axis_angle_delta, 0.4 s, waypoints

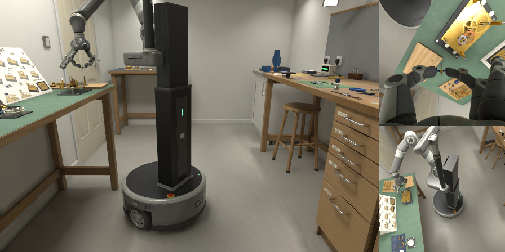R 444 247 1028, 6 -1 -100, 35 94 1, 18, tips 0 -24 158, 30 116 164, 0 18 160, -30 116 164. Base. Camera -1026 1202 1130, 53 -79 -30, -83 -56 0

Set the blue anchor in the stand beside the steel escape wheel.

position: -1.8 7.3 -0.5; rotation: 0.00 -0.01 1.00 10.1; gripper: 1.5; thumb: 0.0 0.2 -0.1; index: 0.0 0.1 -0.1; middle: 0.0 -0.1 -0.1; ring: 0.0 0.0 0.0
base: 0.0 0.0 0.0
